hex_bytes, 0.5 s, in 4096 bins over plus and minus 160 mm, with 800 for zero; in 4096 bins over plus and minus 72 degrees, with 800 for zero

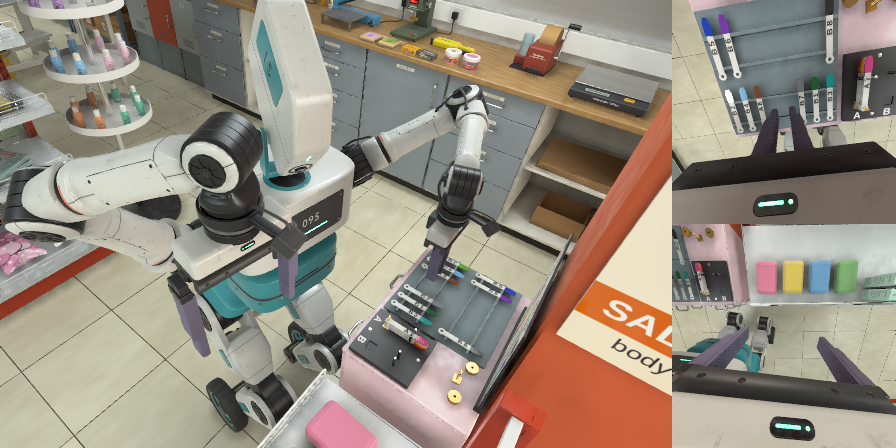R -94 478 338, 0 100 0, -72 0 -69, 128. L 274 724 652, 0 100 -1, -60 -1 -80, 20. Base. Camera 785, 4 67 74, 100 -6 0

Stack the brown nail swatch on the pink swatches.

8008008008008008000007C15C694F800800800D72800800800
